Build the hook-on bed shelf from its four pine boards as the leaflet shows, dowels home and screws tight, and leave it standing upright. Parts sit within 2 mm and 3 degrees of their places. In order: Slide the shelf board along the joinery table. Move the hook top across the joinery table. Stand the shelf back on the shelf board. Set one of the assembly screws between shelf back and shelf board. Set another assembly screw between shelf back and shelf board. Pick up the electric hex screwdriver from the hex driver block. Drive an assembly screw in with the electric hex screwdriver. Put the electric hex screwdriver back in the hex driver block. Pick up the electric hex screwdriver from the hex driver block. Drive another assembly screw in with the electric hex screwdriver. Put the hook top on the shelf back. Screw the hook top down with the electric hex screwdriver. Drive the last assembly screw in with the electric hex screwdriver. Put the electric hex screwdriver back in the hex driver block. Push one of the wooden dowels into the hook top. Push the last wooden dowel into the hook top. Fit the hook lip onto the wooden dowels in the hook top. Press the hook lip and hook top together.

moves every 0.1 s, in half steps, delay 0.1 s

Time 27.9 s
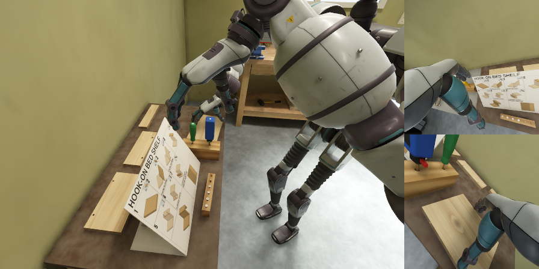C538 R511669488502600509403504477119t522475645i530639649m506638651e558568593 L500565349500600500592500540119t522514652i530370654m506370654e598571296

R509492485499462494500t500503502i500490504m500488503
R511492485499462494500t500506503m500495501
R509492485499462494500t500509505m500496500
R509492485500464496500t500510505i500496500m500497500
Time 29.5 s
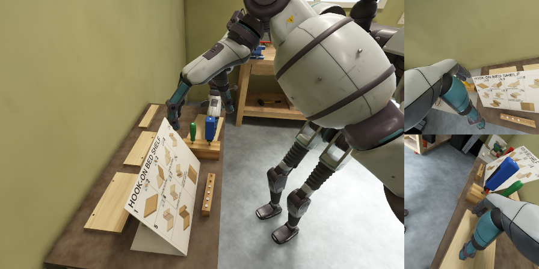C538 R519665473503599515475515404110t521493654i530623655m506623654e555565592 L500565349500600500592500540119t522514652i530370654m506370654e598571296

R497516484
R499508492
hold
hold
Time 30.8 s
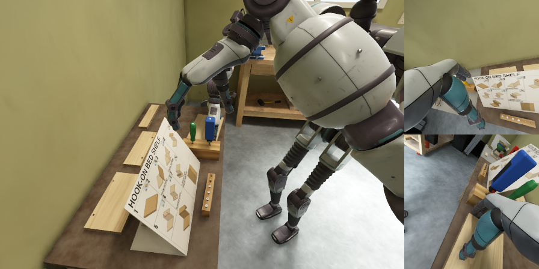C538 R518672466504599514476514404110t521493653i530623655m506623654e549572586 L500565349500600500592500540119t522514652i530370654m506370654e598571296

R503512508
R507504513500496500500
R507500515500494500500
R508500517500492500500
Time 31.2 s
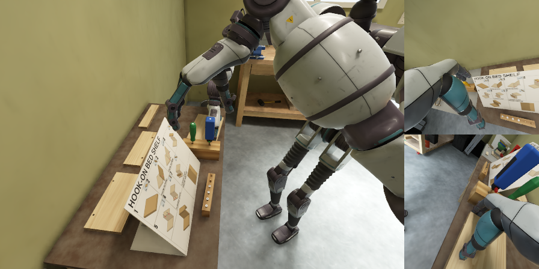C538 R519675467503599514477514404111t521493653i530624654m506624654e549573586 L500565349500600500592500540119t522514652i530370654m506370654e598571296

R508500517500492500500
R508500517500492500500i500499500
R507502515500494500500
R505500512500494500500
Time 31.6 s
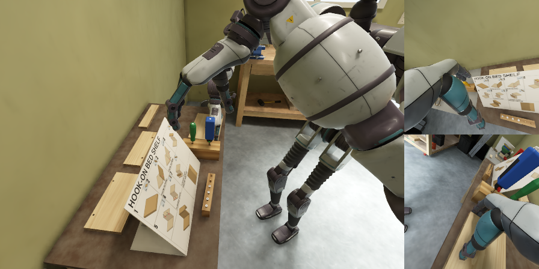C538 R520675470502599514483514403111t521493653i530624654m506624654e551571588 L500565349500600500592500540119t522514652i530370654m506370654e598571296

R503500510i500498501
R503500506500498500500
Rm500498501
R500500502
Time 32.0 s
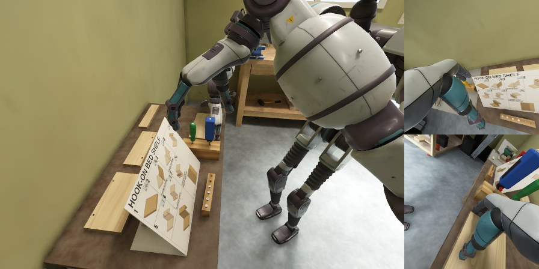C538 R521675472502599514486514402111t521493653i530624655m506624654e552570589 L500565349500600500592500540119t522514652i530370654m506370654e598571296

Rm500499500
hold
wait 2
R500500502
R501500506500498500500
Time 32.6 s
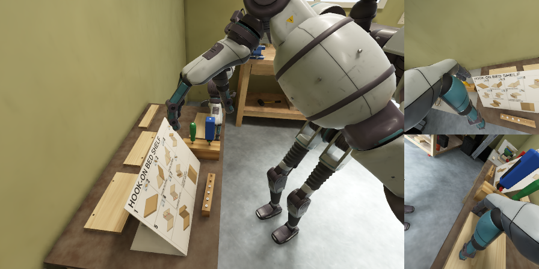C538 R521675473502599514486514402110t521493654i530623655m506623654e553570589 L500565349500600500592500540119t522514652i530370654m506370654e598571296

R499500510i500498500
R499500514500498500500m500501500
R499500516500496500500m500501500
R499492508i500499500m500501500
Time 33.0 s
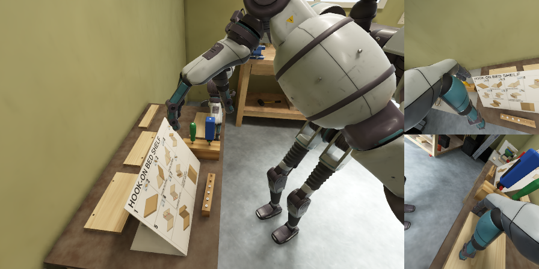C538 R521675475501599514487514402110t521493654i530623655m506624654e553569590 L500565349500600500592500540119t522514652i530370654m506370654e598571296

R498480498m500499500
R499466494
R500462498
R502468500i500501500
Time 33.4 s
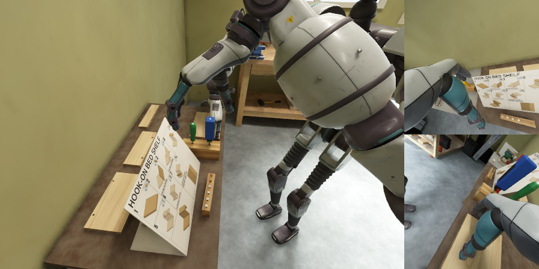C538 R521669475501599514488514402109t521493654i530622655m506623654e555566591 L500565349500600500592500540119t522514652i530370654m506370654e598571296

R502480500
R500490500
R498496500
hold
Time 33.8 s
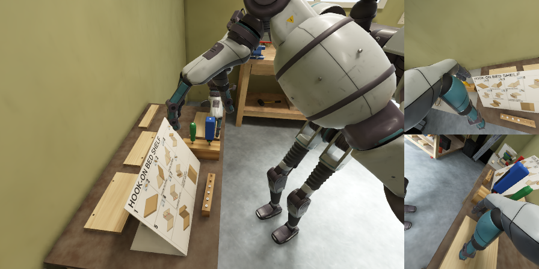C538 R521666475501599514488514402110t521493654i530623655m506623654e556565592 L500565349500600500592500540119t522514652i530370654m506370654e598571296

hold
R494492505i500499500m500499500
R487480509
R469464517500502500500t500510502i500493501m500496500
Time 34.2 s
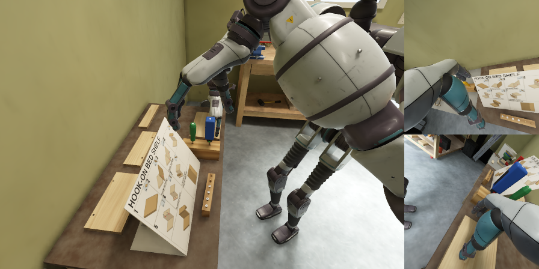C538 R520664476501599514488514402109t521493654i530622655m506622654e556564592 L500565349500600500592500540119t522514652i530370654m506370654e598571296

R454454522500506500500t500501500i500499500m500499500
R427460518500518500500t500502500i500498500m500499500
R409474514498530502500t500513501i500491501m500495500
R400488507498536502500t500498499i500501500m500501500
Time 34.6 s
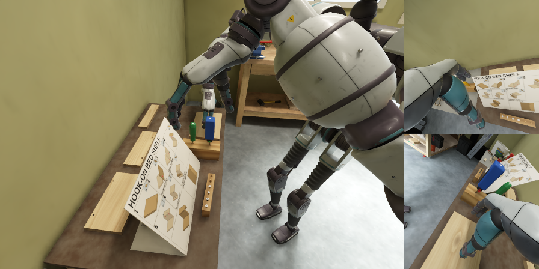C538 R508657479502599513480513403103t521496654i530619655m506621654e557561593 L500565349500600500592500540119t522514652i530370654m506370654e598571296

R402494503498538502500t500496499m500501500e476506484
R404498501498538504500t500492498
R402496503499538506500
R404498503498538504500
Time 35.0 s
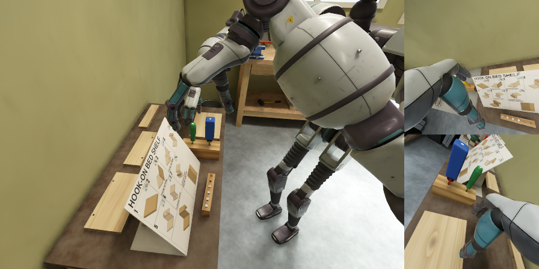C538 R487655480504599511454512412104t521496653i530620655m506620654e553563590 L500565349500600500592500540119t522514652i530370654m506370654e598571296

R404496503496538504500
R404498501497538506500
R404498503499538506500
R404498501499538506500e465514467
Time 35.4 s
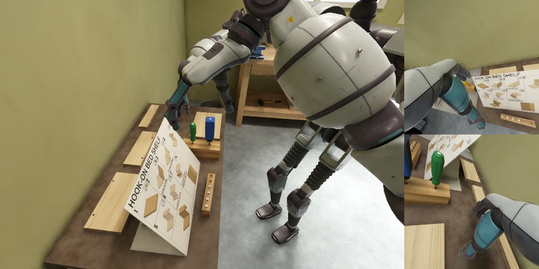C538 R465655480505600507428509431104t521496653i530620655m506620654e545568584 L500565349500600500592500540119t522514652i530370654m506370654e598571296

R405498498499538506500
R409498494499538506500
R415502488498538504500
R419502475499538506500
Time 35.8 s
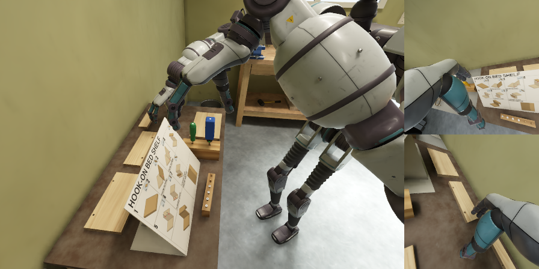C538 R445654479505600504412507453104t521496653i530620655m506620654e537572575 L500565349500600500592500540119t522514652i530370654m506370654e598571296

R424504463501538506500
R433508448501538506500e450528432
R442508435499538506500
R451510418499536506500
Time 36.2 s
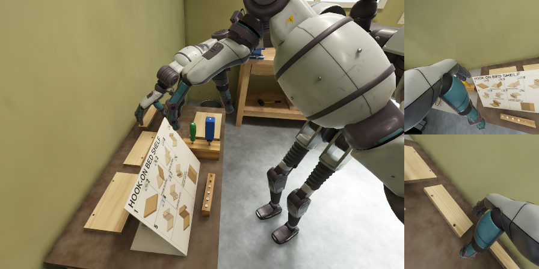C538 R431655469504600502402504479104t521496653i530620655m506620654e527578562 L500565349500600500592500540119t522514652i530370654m506370654e598571296

R460514407500536504500
R465518399500538504500
R469522400501536506500e456534391
R479538426501526506500e470530412
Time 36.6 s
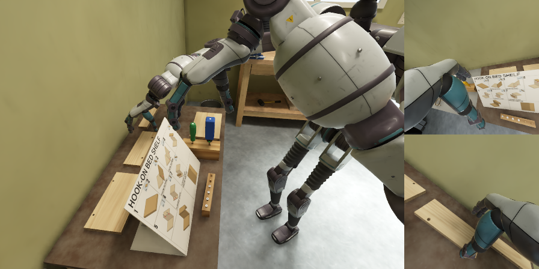C538 R423659450503600500400503506104t521496653i530620655m506621654e517586540 L500565349500600500592500540119t522514652i530370654m506370654e598571296

R486548455500516504500
R494544480
R499530494
R502514500
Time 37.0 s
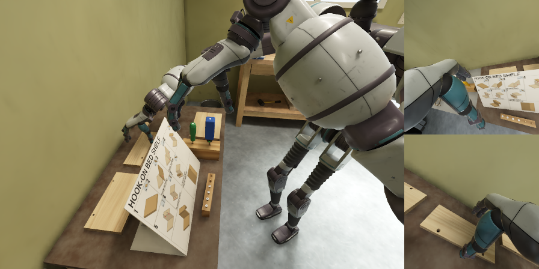C538 R421667444501600500401501513104t521496653i530620655m506621654e515591532 L500565349500600500592500540119t522514652i530370654m506370654e598571296

hold
hold
hold
R500506500
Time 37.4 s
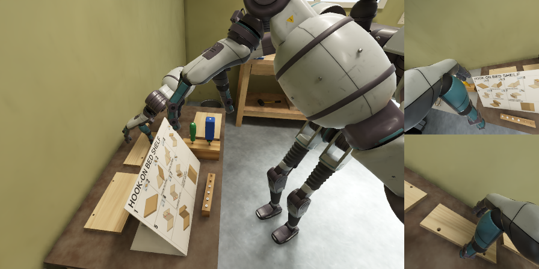C538 R421668444501600500401501513104t521496653i530620655m506621654e516591532 L500565349500600500592500540119t522514652i530370654m506370654e598571296

R500510500
R500518500
R500524498500500502500
R502528498
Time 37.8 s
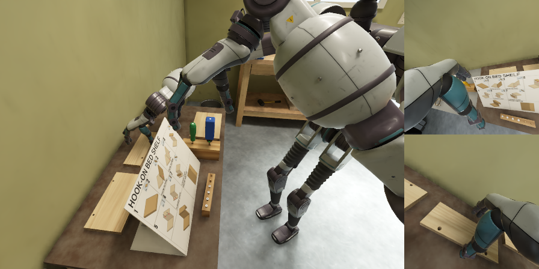C538 R421671444501600500401500513104t521496653i530620655m506621654e516593531 L500565349500600500592500540119t522514652i530370654m506370654e598571296

R502530500
R500526500
R500520500
R500512498
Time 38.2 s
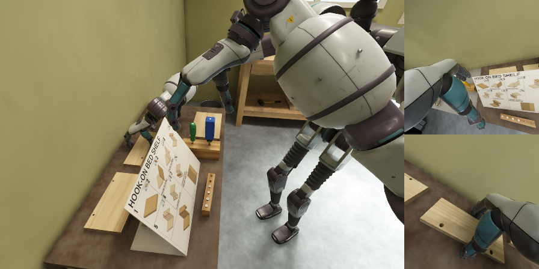C538 R421676443500600500401500513104t521496653i530620655m506621654e517595530 L500565349500600500592500540119t522514652i530370654m506370654e598571296

R500508500
hold
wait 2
Rt500505500i500498499m500496500
Rt500506500i500496499m500495500
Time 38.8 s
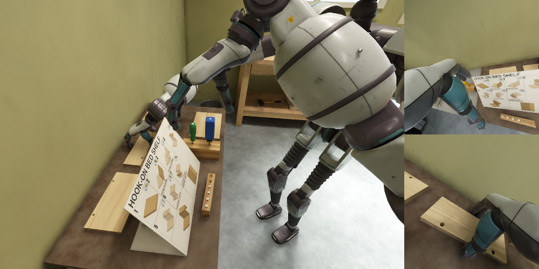C538 R421678443500600500401500513104t521496653i530620655m506620654e517596529 L500565349500600500592500540119t522514652i530370654m506370654e598571296

Rt500506500i500496500m500495500
Rt500506500i500494500m500495500
Rt500506500i500493500m500495500
Rt500506500i500495500m500495500
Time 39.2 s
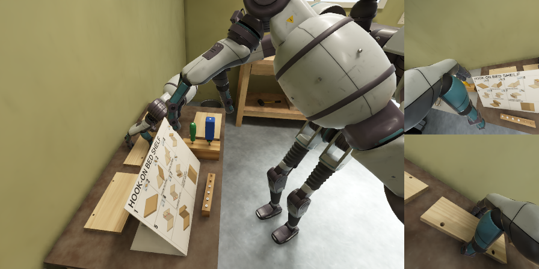C538 R421678443500600500401500513090t522504653i530614654m506614654e517596529 L500565349500600500592500540119t522514652i530370654m506370654e598571296

Rt500506500i500494500m500495500
Rt500505500i500494500m500495500
Rt500501500i500499500m500499500
Rt501519500i500489501m500495500
Rt502538496i500477499m500489499
Rt503551490i499468496m500483497
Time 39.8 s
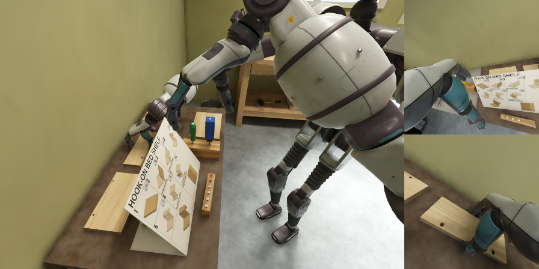C538 R421678443500600500401500513079t522510653i530609655m506609655e517596529 L500565349500600500592500540119t522514652i530370654m506370654e598571296

Ri499468496
Rt504550489i499466495m500482497
hold
Rt504549489
hold
R500498500
R500494500e496490502
R502482504500498500500
R505466510500494500500
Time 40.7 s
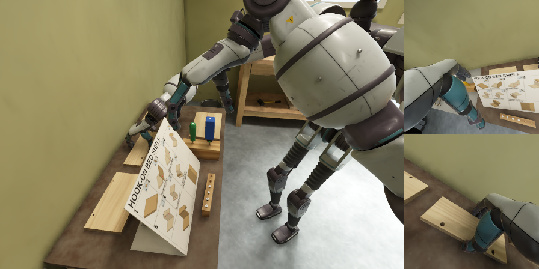C538 R421677444500600500401500513078t521510653i529608655m505609654e516594530 L500565349500600500592500540119t522514652i530370654m506370654e598571296

R513458529500486500500
R525460554500474500500
R532466569500464500500
R532472569498460500500
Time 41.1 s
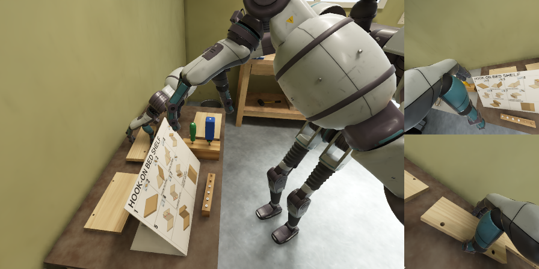C538 R425669451500600501400500499078t521510653i529608655m505609654e520589545 L500565349500600500592500540119t522514652i530370654m506370654e598571296

R528480562498460498500
R523488550500462498500e528464564
R520494540500462498500
R519494534500462498500
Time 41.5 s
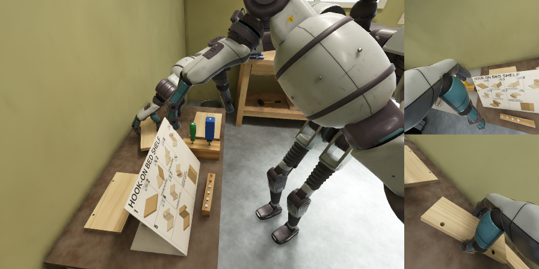C538 R430666462499600501403500474078t521510653i529608655m505609654e526583557 L500565349500600500592500540119t522514652i530370654m506370654e598571296

R519498536500460498500
R517496537498460498500
R515496537498462498500
R517498537500462500500
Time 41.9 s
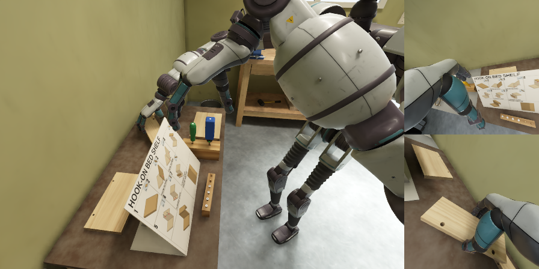C538 R434665470500600501415500447078t521510653i529608655m505609654e530578565 L500565349500600500592500540119t522514652i530370654m506370654e598571296

R517498537500460500500
R517498537498460498500
R515496535498462498500
R515498537500462498500
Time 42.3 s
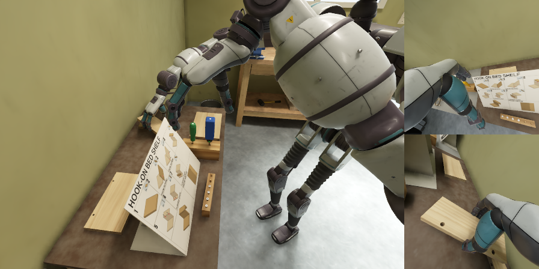C538 R437665477499600500433500425078t521510653i529608655m505609654e534576570 L500565349500600500592500540119t522514652i530370654m506370654e598571296

R517498535500462498500
R515500535500462498500
R515500535500460498500e502502502
R513502537500460498500e500502500
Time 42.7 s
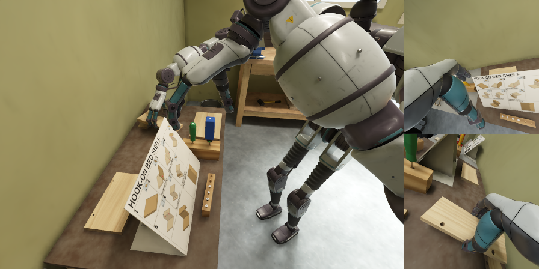C538 R441665486499600500460500408078t521510653i529608655m505609654e536576573 L500565349500600500592500540119t522514652i530370654m506370654e598571296

R513500535500462498500
R513502535500462498500
R513500535502460500500
R513502535502460500500
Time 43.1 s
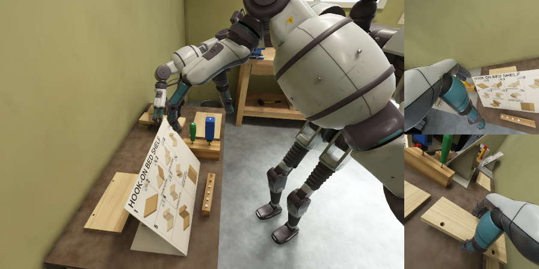C538 R444665492499600500484499401078t521510653i529608655m505609654e536577573 L500565349500600500592500540119t522514652i530370654m506370654e598571296

R513502535502462498500
R513502535500462498500
R513502535500460498500
R513502533502460498500e486500483
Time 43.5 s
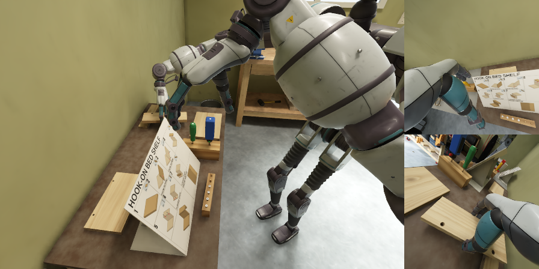C538 R447665500499600499516499401078t521510653i529608655m505609654e535579571 L500565349500600500592500540119t522514652i530370654m506370654e598571296

R513502533502462498500t502549489e484498481
R513502531502462498500
R511506529502462498500
R508508527502460498500
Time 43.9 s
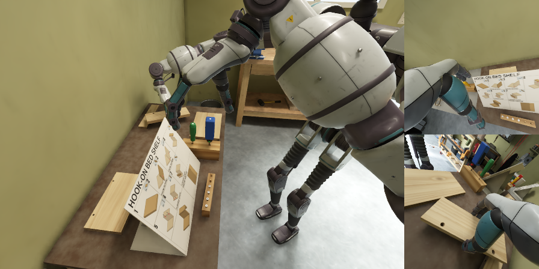C538 R449666507499600499540500408078t521510653i529608655m505609654e533579568 L500565349500600500592500540119t522514652i530370654m506370654e598571296

R506508528502460500500
R508508525502460500500
R508510525502462498500
R508508525502462498500
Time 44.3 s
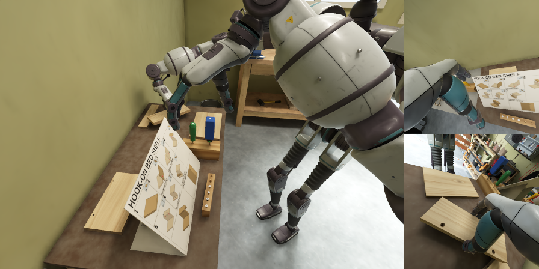C538 R451668513499600499567500426078t520510653i529608655m505609654e529581563 L500565349500600500592500540119t522514652i530370654m506370654e598571296

R508510525502460500500e484498479
R508510525502460500500e484496483
R506510524502464500500
R506516520502472498500
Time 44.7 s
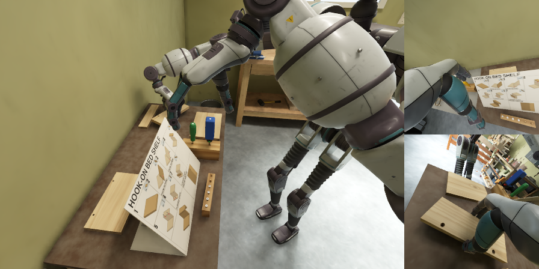C538 R452670518499600499583500445078t520510653i529608655m505609654e527581560 L500565349500600500592500540119t522514652i530370654m506370654e598571296

R503516512502482500500t505549489i500467496
R502516504502492500500
R502510502
hold
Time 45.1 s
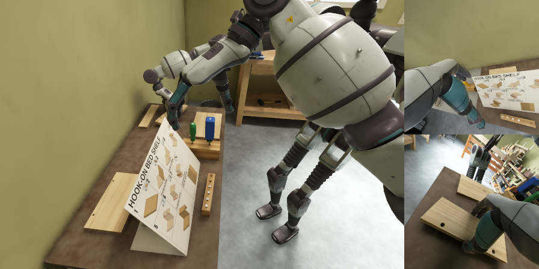C538 R453674521500600499591500458078t521510653i530608655m506609654e526583558 L500565349500600500592500540119t522514652i530370654m506370654e598571296

hold
hold
R500500500
R500504500
R500508500
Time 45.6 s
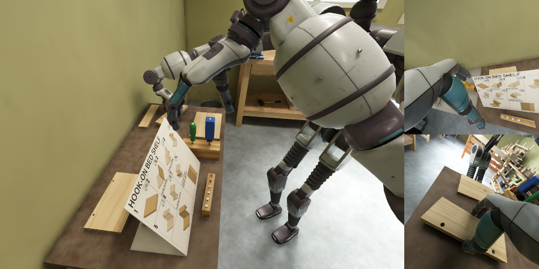C538 R453674521500600500591500457078t521510653i530608655m506609654e526583557 L500565349500600500592500540119t522514652i530370654m506370654e598571296

R500512500
R500512500
R500512498
R500508498
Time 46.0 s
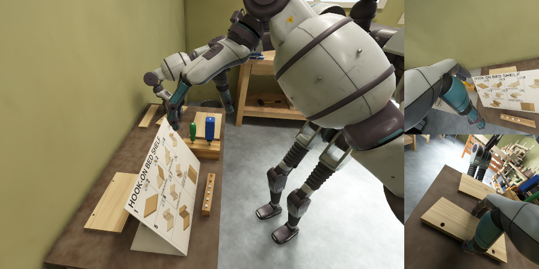C538 R453677521500600500591500457078t521510653i530608655m506609654e526584557 L500565349500600500592500540119t522514652i530370654m506370654e598571296

R500506500
hold
hold
hold
hold
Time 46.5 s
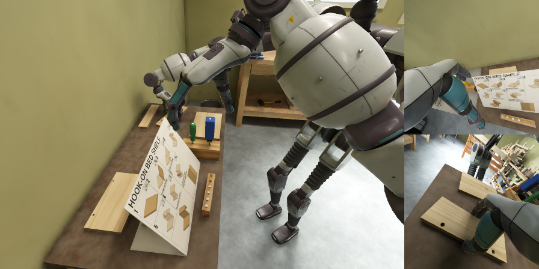C538 R453677521500600500591500458078t521510653i530608655m506609654e525585556 L500565349500600500592500540119t522514652i530370654m506370654e598571296

Rt502526497i500483499m500491499
Rt500499500i500499500m500499500
Ri500501500m500501500
hold
Rt500501500i500501500m500501500
R500502500t501500500i500501500m500501500
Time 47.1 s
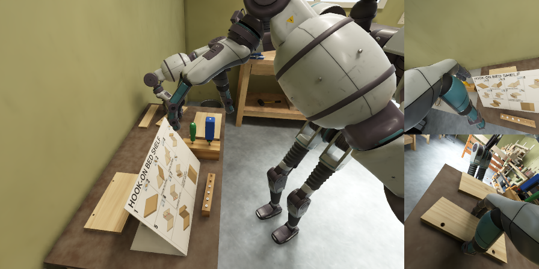C538 R453678521500600500591500457083t520507653i530610654m506611654e525585556 L500565349500600500592500540119t522514652i530370654m506370654e598571296

Rt500496500i500504500m500505500
Rt501491500i500509500m500509500
Rt501489500i500511500m500514500
Rt501490500i500510500m500517500
Ri500507500m501516499
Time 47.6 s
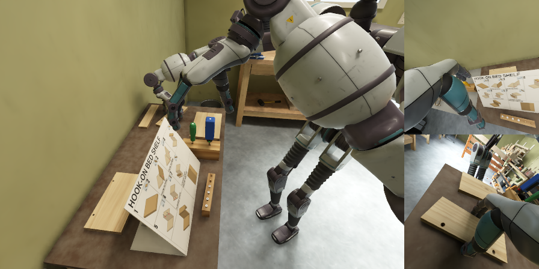C538 R453678521500600500590500457099t521499653i530619655m506619654e525585556 L500565349500600500592500540119t522514652i530370654m506370654e598571296

Rt500498500i500502500m501511499
Ri500499500m500502500
Ri500497500m500494501
Ri500498500m500491501
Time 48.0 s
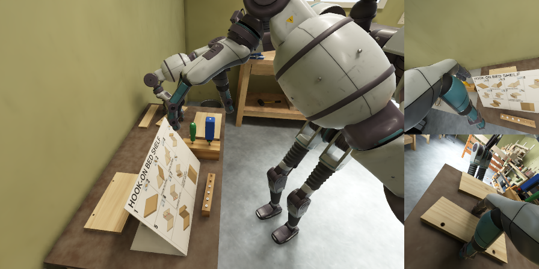C538 R453678521500600500591500457115t521494653i530624655m506634654e525585556 L500565349500600500592500540119t522514652i530370654m506370654e598571296

Ri500498500m500492500
Rm500494500
Rm500496500
R500498500m500498500
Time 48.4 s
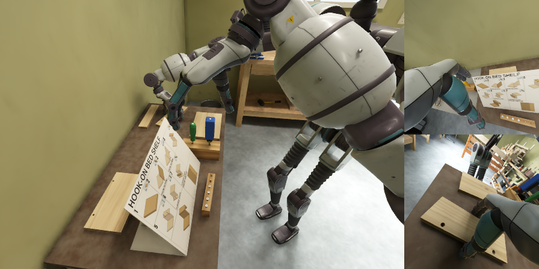C538 R453678521500600500591500457109t521494653i530622655m506625654e525585556 L500565349500600500592500540119t522514652i530370654m506370654e598571296

R500490500
R498478500
R500462500
R497452486500504500500m500499500
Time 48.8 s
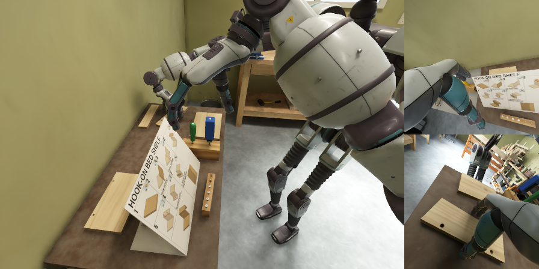C538 R453675521500600500590500457108t521494653i530622655m506623654e526584557 L500565349500600500592500540119t522514652i530370654m506370654e598571296

R491448465502512500500e496478502
R482458437502522502500e489484491
R474474414502530502500e484496477
R471492400502536502500e481508468
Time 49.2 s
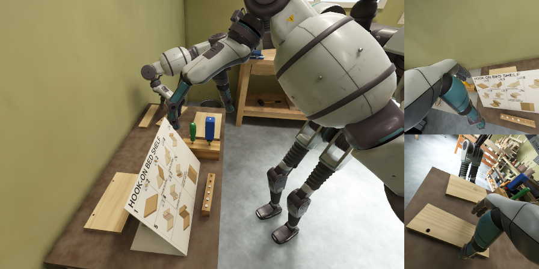C538 R450665509499600502583502445108t521494653i530622655m506622654e524580556 L500565349500600500592500540119t522514652i530370654m506370654e598571296

R469494396502538504500e481510466
R469492396500536504500e483508465
R471492396500536504500e483506465
R471496398502538504500e483508465
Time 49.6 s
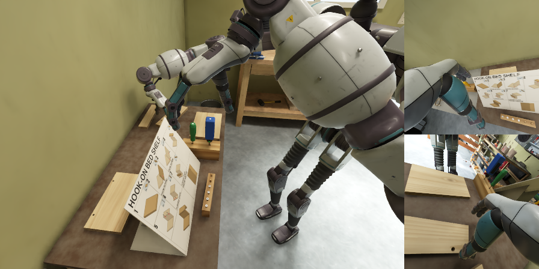C538 R444663490498600504568504427108t521494653i530622655m506622654e521581550 L500565349500600500592500540119t522514652i530370654m506370654e598571296

R469494398502538504500e483506465
R469494396501536506500e483506463
R469494396501536506500e485504461
R469492396501536506500e482502457
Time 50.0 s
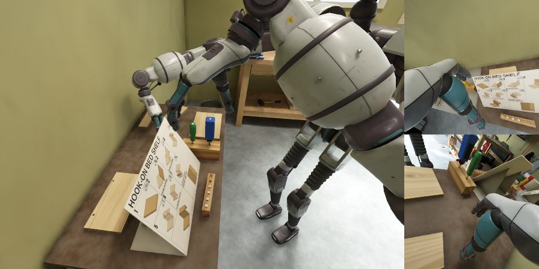C538 R438662468498600507545508411108t521494653i530622655m506622654e517583541 L500565349500600500592500540119t522514652i530370654m506370654e598571296

R469494398500538504500e482502455
R471496398502538504500e482502451
R469494396503536506500e481500447
R469494396501536506500e483496443
